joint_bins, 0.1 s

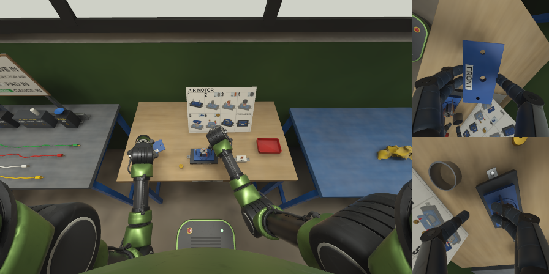R joints -23 8 90 -26 -59 -130, 574 -44 102, 13 12 -98, -95 31 -8, 39, tips 0 -28 145, 12 27 146, -12 27 147. L joints 4 -14 120 -19 -50 -152, 499 282 172, 32 5 -95, 85 42 31, 53, tips 0 35 145, 12 -35 146, -12 -35 147. Torso joints 816. Base. Head 0 58. Camera 102 1 927, 53 0 -85, 0 -100 0

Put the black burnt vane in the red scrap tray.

123 128 131 131 126 119 62 128 129 128 128 127 128 128 127 128 128 128 128 128 128 128 78 128 128 128 128 128 128 128 128 128 128 128 128 128 128 128
